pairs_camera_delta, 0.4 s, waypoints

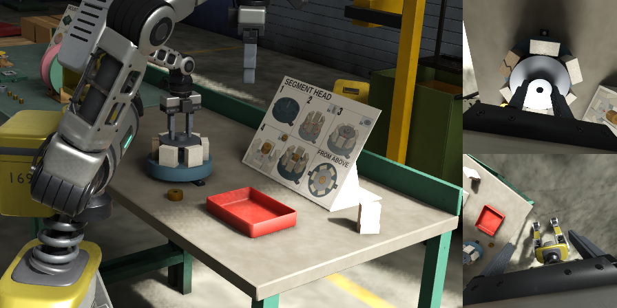R 34 -159 1372, -4 94 34, -5 33 -94, 110. L -150 -58 2146, -4 94 34, 87 -14 48, 43. Base. Camera 798, 4 -94 -34

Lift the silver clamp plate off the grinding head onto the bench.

R: position x=+0 y=+0 z=-1 | L: position x=-77 y=-36 z=+1 rotation rx=-0.3 ry=+4.5 rz=+1.7 grip=-13 | base forward=+0 left=+0 turn_left=+0.0
